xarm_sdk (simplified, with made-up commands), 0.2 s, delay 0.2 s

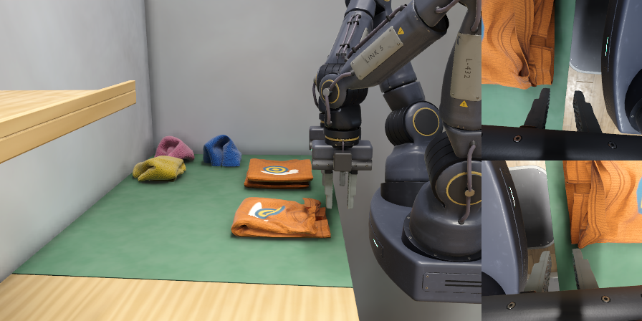R 265 -24 860, 0 5 -100, 100 0 0, 27. L 261 126 860, 0 -5 -100, -100 0 0, 30. Base. Camera 334 1092 1192, 12 -96 -25, -99 -12 -2
right.set_servo_cartesian([264.8, -23.9, 859.6, -179.9, -3.0, 90.1])
right.set_gripper_position(210)
left.set_servo_cartesian([261.1, 125.8, 860.3, 180.0, -3.1, -90.2])
left.set_gripper_position(230)
base.move(0.0, 0.0, 0.0)

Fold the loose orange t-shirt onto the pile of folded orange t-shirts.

right.set_servo_cartesian([305.7, -24.3, 891.7, -179.8, -2.9, 90.1])
right.set_gripper_position(256)
left.set_servo_cartesian([302.1, 125.6, 892.3, 179.8, -3.1, -90.1])
left.set_gripper_position(253)
base.move(-0.1, -0.1, 0.0)
